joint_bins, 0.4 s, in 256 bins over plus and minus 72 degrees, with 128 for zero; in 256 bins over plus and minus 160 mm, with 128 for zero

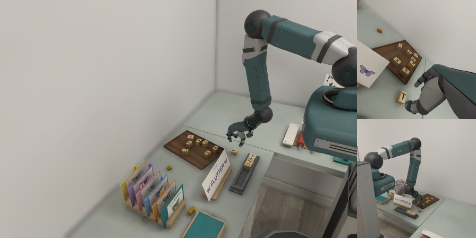R joints 18 70 128 -55 -5, 424 -105 78, 1 -5 -100, 97 -25 2, 26, tips 15 19 124, 15 75 125, 6 44 74. Torso joints 868. Camera 146 840 847, 45 -71 -54, -86 -50 -6

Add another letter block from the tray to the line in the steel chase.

125 130 128 125 98 68 128 128 128 128 128 128 128 128 128 128
